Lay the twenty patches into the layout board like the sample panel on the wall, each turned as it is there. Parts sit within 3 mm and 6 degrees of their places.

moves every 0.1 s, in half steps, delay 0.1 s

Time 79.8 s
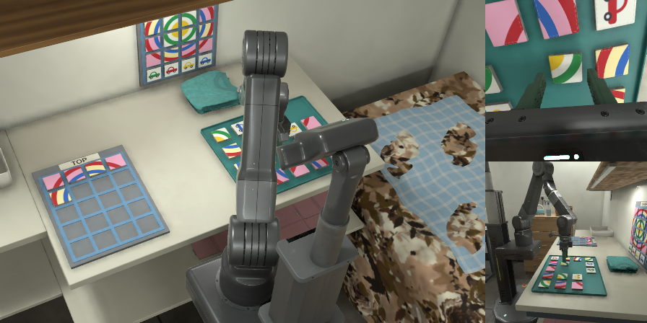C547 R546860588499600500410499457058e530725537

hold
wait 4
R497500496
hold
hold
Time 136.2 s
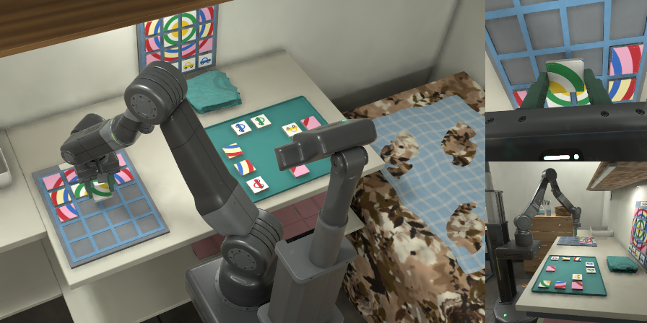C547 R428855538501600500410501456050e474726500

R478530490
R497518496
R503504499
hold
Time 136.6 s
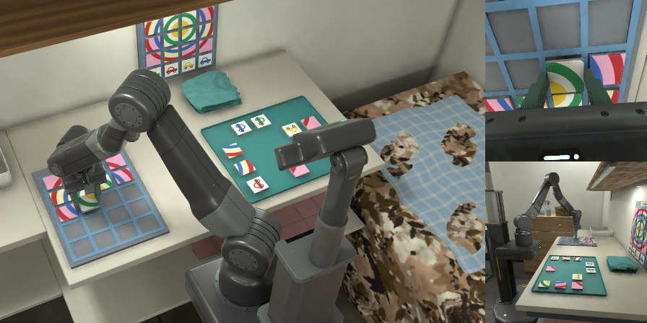C547 R421861535501600500412500453050e467731500

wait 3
R504498502
R505498503
hold
hold
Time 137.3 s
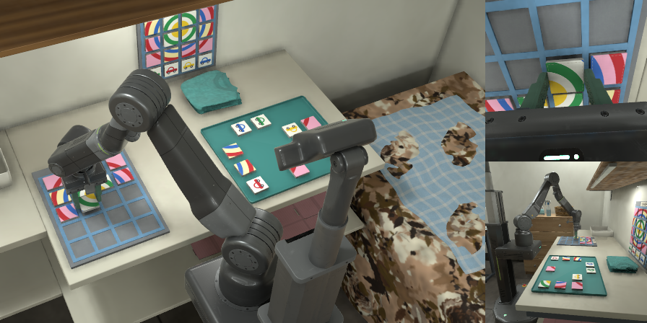C547 R421861535500600500412500453050e467731500

hold
R503504499
R503510499
R503514499
R503512499
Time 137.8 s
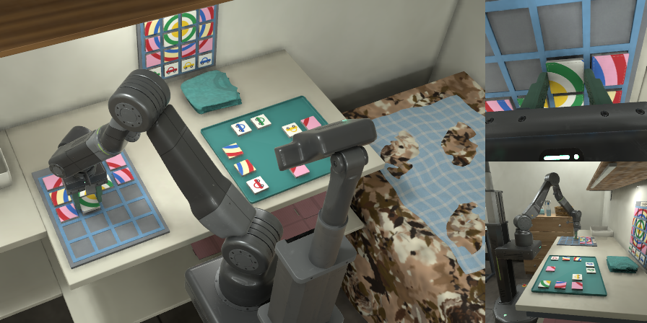C547 R421863535500600500412500453050e466731500

R503510499
R502506501
hold
hold
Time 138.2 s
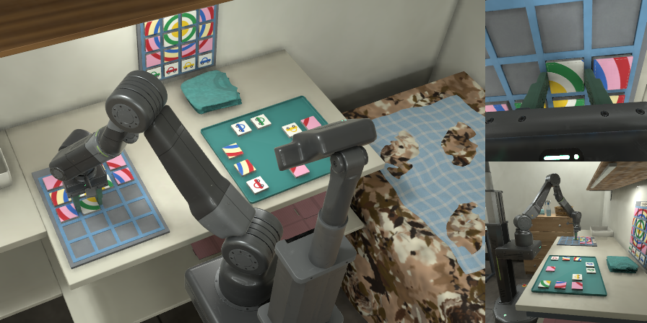C547 R421865535500600500412500453050e465732501

R503500499
hold
R503500499500498500503
hold
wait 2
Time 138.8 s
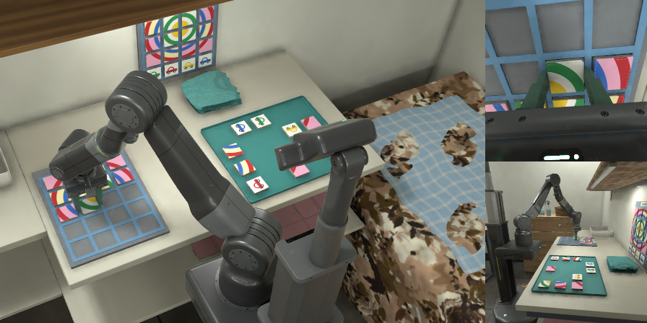C547 R421865536500600500412500453050e465733501

hold
hold
hold
R503480499
R508462502
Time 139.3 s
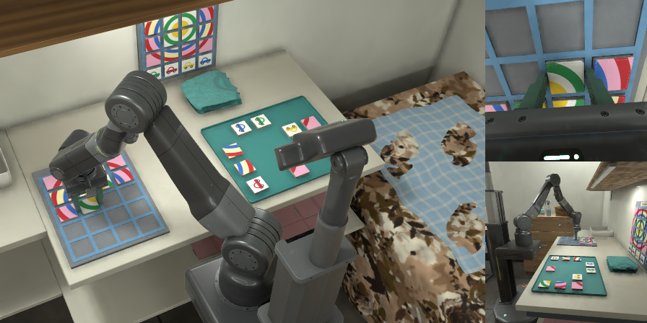C547 R421865535500600500412500453053e465733501

R531446510
R558442518
R582452527
R596470532
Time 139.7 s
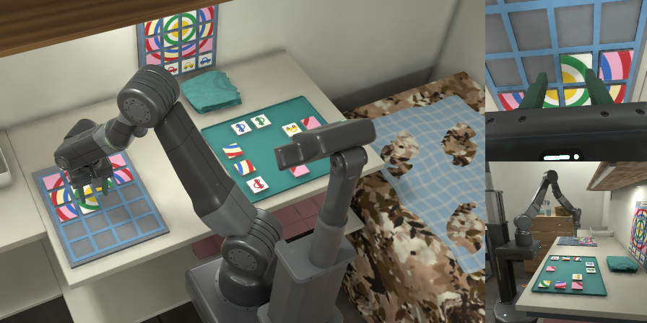C547 R427856538500600500412500453053e473726500

R601486534
R603494535
R605498536
R606498534
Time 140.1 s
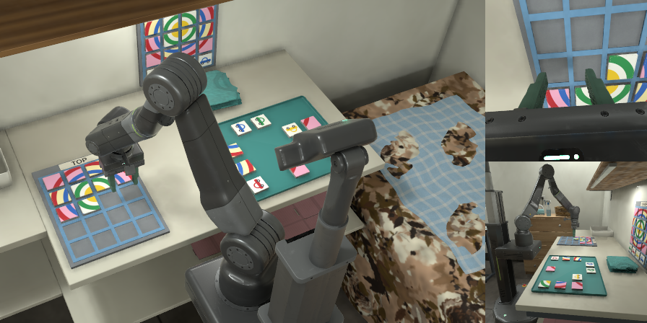C547 R448852545500600500412500452053e486720503

R606498534
R604498533
R603500535
R603500535
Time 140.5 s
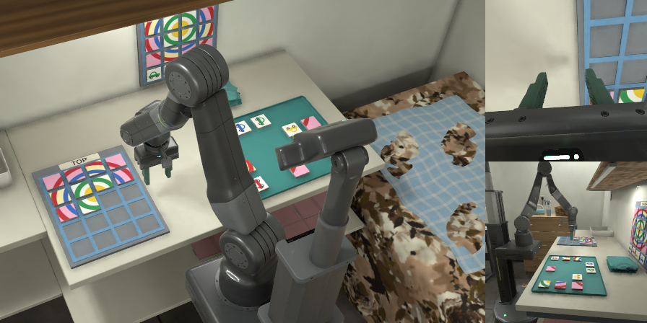C547 R470852552500600499412500452053e496717507

R603500535
R603498535
R603498535
R603500535
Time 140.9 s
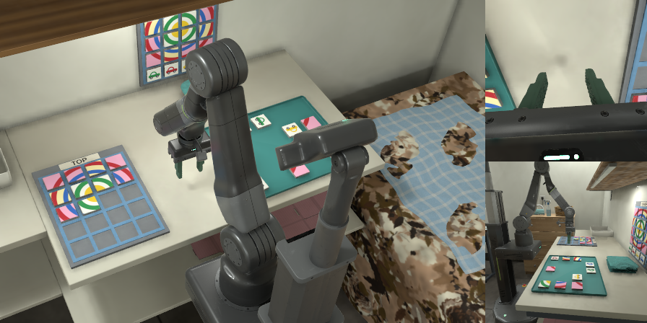C547 R492852560500600499412499453053e506715512

R603500535
R603498535
R605498536
R604500538
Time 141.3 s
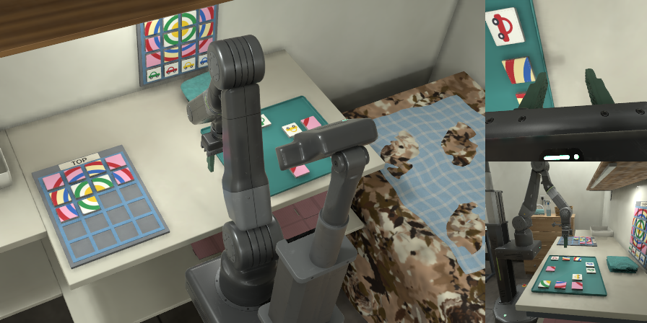C547 R514852567500600499412499452053e516715517

R602500537
R603500535
R603498535
R602498537
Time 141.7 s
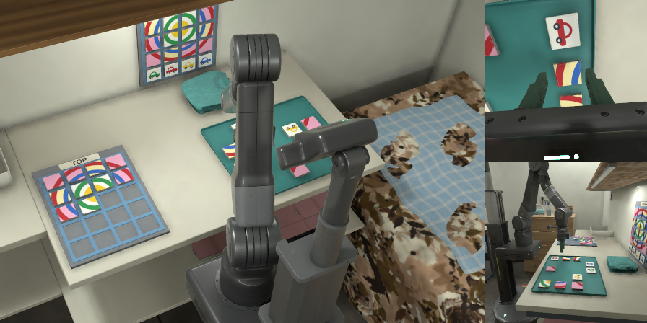C547 R536852575500600499412499452053e526717523

R602500537
R603500535
R601500534
R601498534
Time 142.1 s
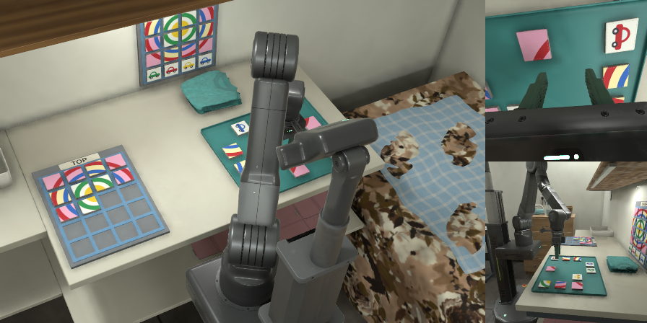C547 R558852583500600499412499452053e537721529

R601498534
R601500534
R601506534
R599512533
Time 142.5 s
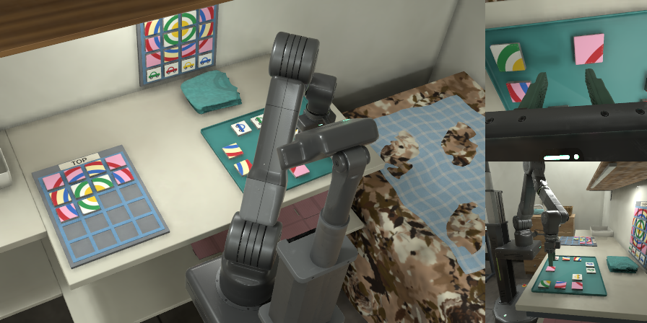C547 R580852590500600499412499452053e548726535

R588522528
R573530523
R546532515
R521528508
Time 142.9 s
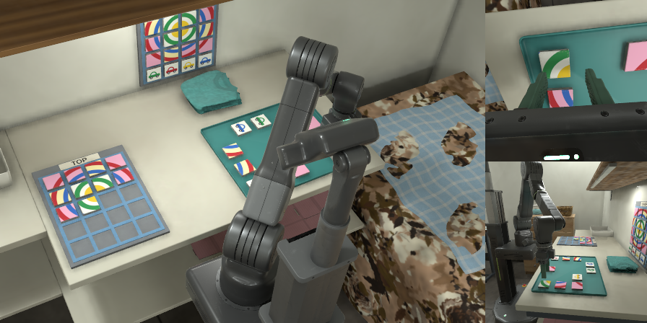C547 R600856597500600499412499452053e559734543

R506516501
R501506498
R499500497502502501500
hold
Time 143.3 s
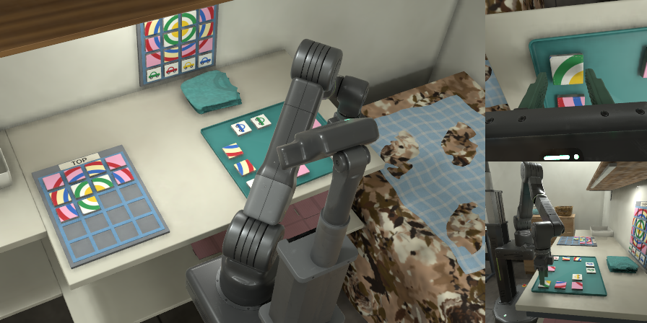C547 R603861598500600500412500453053e562738545

hold
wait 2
R496498498
R495498497
hold
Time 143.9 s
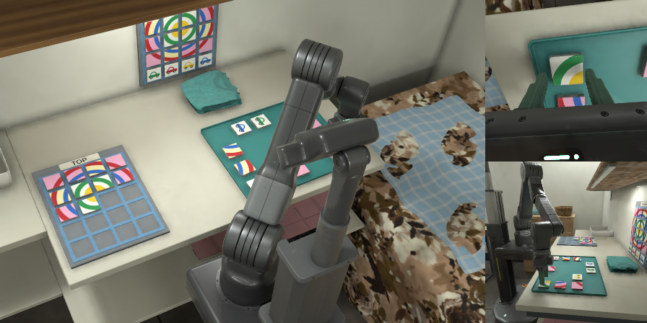C547 R602861598500600500412500453053e562737545

hold
hold
R499506497500500500505
R499514497
R500520500
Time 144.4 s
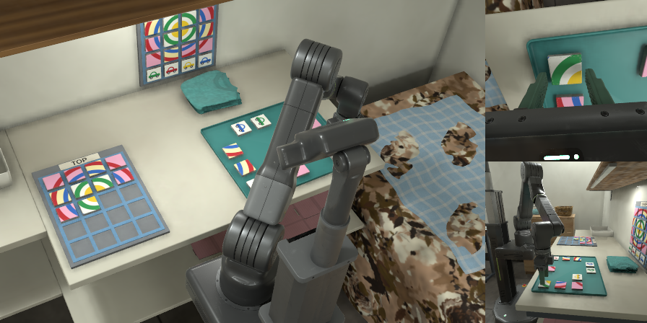C547 R602861598500600500412500453053e562738545

R500520500
R499516497
R499512497
hold
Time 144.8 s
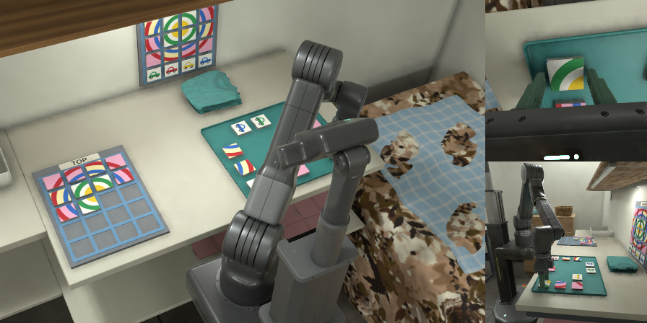C547 R602866598500600500412500453058e562740547

hold
hold
R499498497500502500497
hold
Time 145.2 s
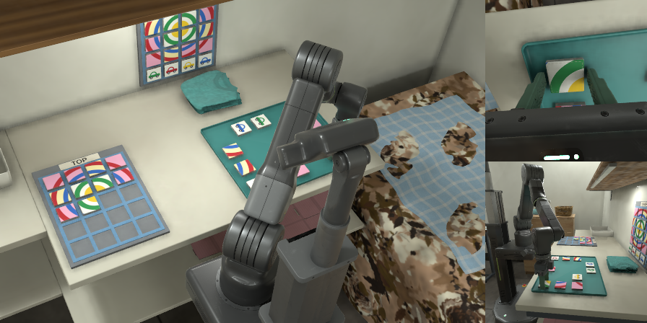C547 R602866598500600500412500453058e563740548

hold
hold
R498498499501500498497
hold
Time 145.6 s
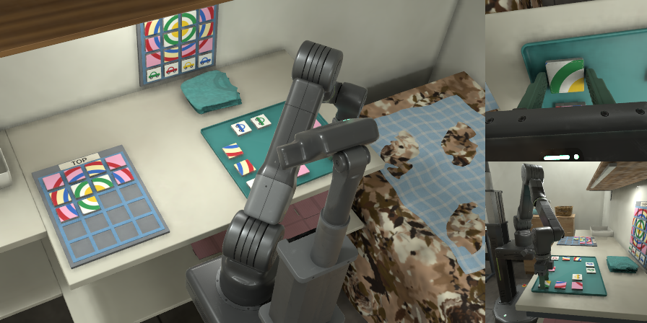C547 R602866598499600500411499454055e563740548

R499498497500500500497
hold
R499498497500500500497
hold
R498488499
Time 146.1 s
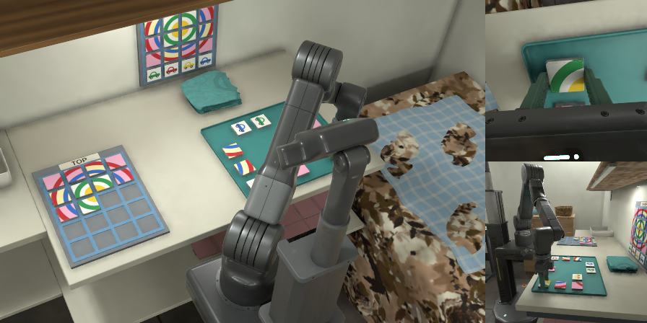C547 R602866598500600500411500454050e562740548

R498472499
R482454492
R453442482
R424444473
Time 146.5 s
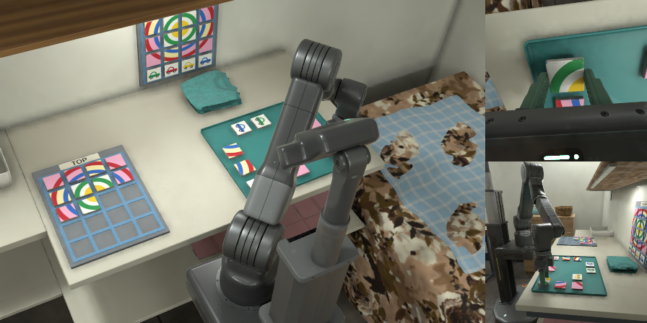C547 R601861597500600500411500454050e561737545

R404462468
R397480465
R393490463
R392496463
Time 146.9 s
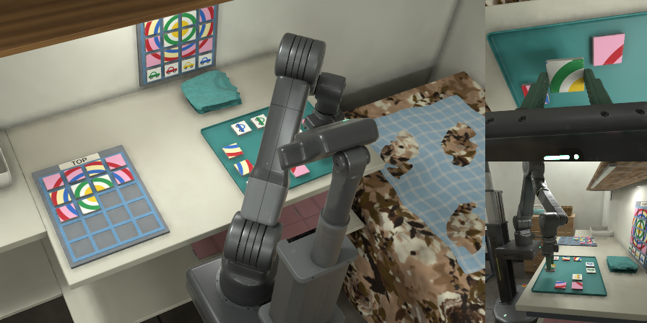C547 R582853591500600500411500454050e549727537

R392498463
R393498463
R393498463499498502500
R391500464
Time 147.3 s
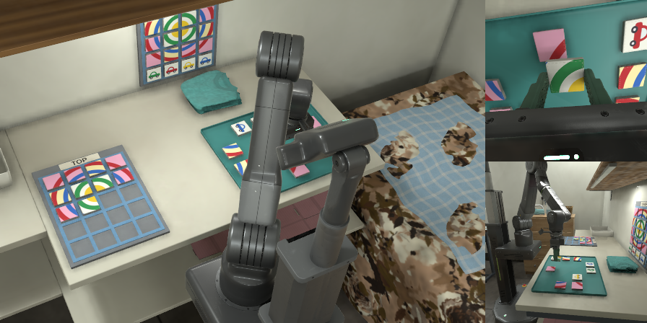C547 R559853584501600500411501454050e537721530

R391500464
R392498463
R393498463
R393498463
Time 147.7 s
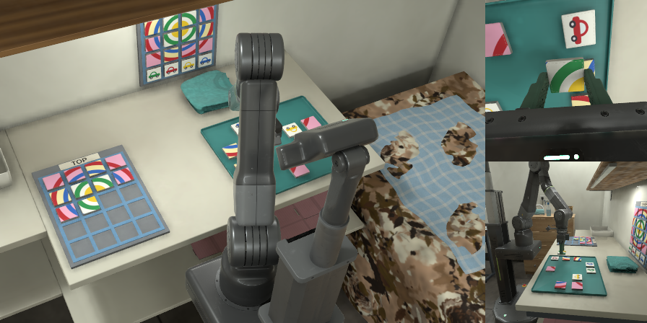C547 R536853576500600500412500453050e525718524

R393498463
R392498463
R391498464
R393500465
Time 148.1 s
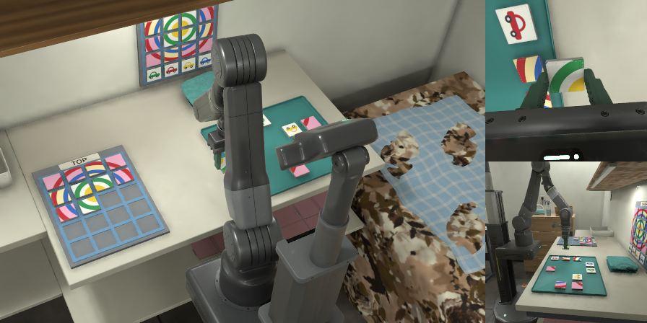C547 R513852568500600500412500453050e515716518

R393500465
R393500465
R393498465
R393498465
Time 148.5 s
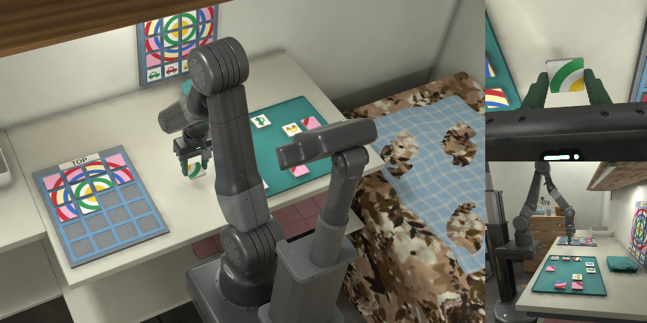C547 R490853561500600500412500453050e504716513

R391500464
R390500466
R393500465
R393502465
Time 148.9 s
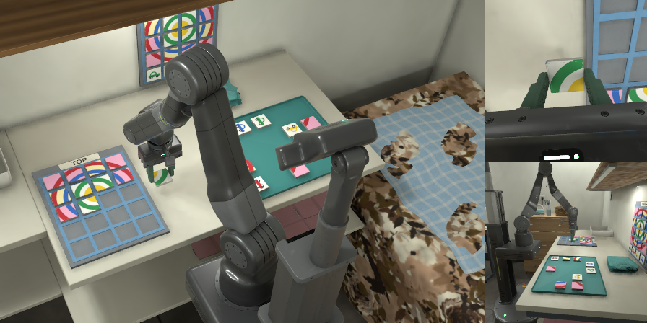C547 R467853553500600500412500453050e494718508

R393506465
R398516468
R410526471
R432534479
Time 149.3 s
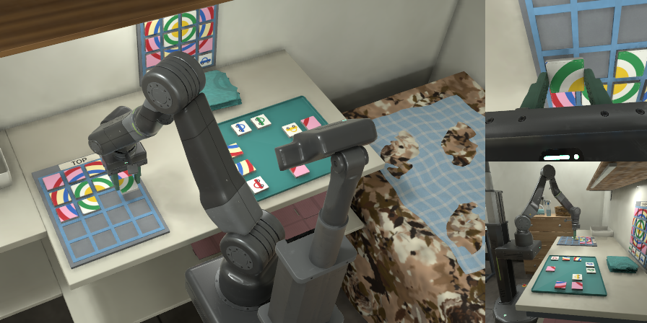C547 R444854546500600500412500453050e482722504

R464534488501498503500
R486524496
R499510497
hold
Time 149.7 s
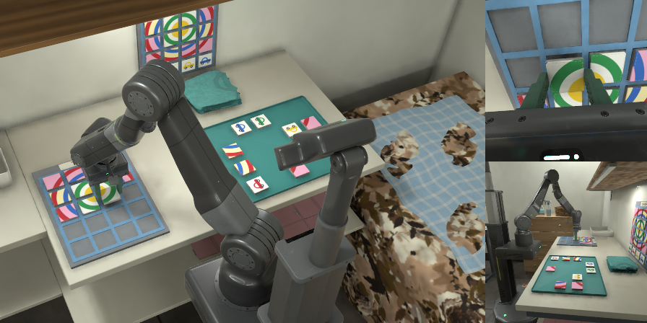C547 R434861543500600500412500453050e473727505

hold
hold
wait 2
R505498503
hold
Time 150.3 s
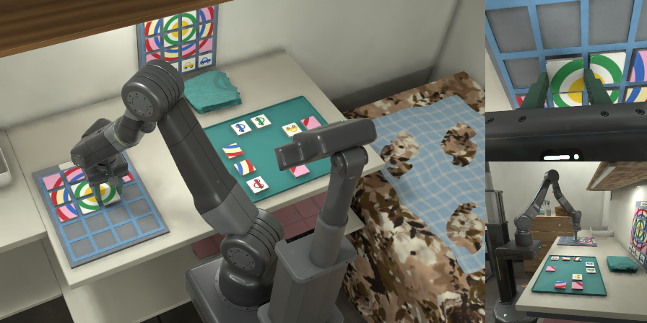C547 R434862543499600500412500453050e473728505

R504500500
hold
hold
R501504498
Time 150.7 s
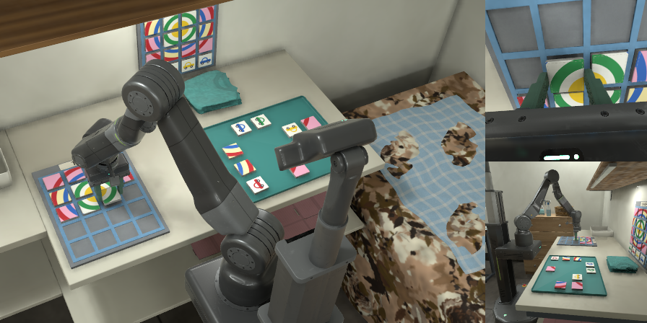C547 R435862543499600500412500453050e473728505

R501508498
R500512500
R502514501
R503510499
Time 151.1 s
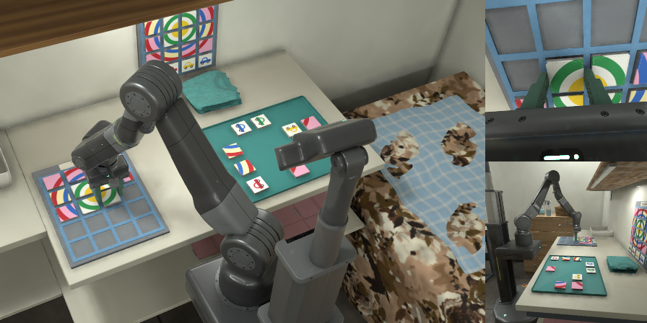C547 R434864543499600500412500453050e472729505

R503506499
hold
hold
R503500499500500500503
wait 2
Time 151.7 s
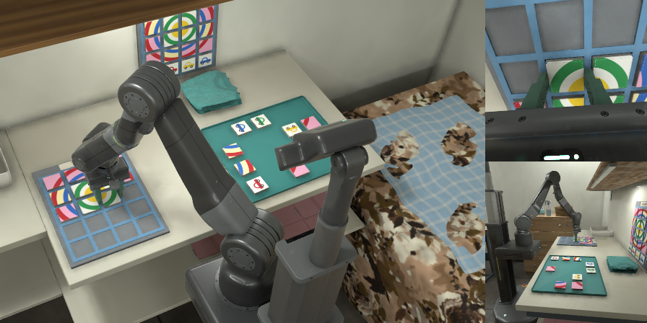C547 R435865543500600500412500453050e471730506

hold
hold
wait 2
R502482501
R508462502
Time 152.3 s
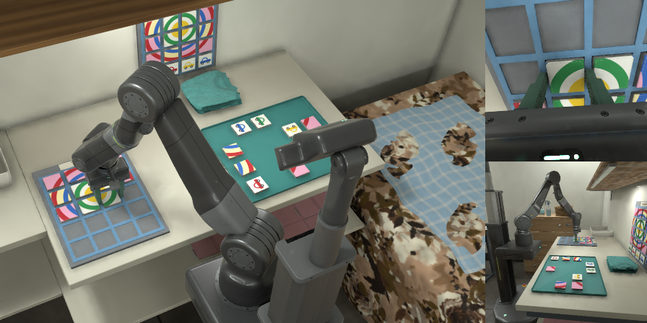C547 R435865543500600500412500453053e471730506

R531444510
R561440520
R585452531
R600472536
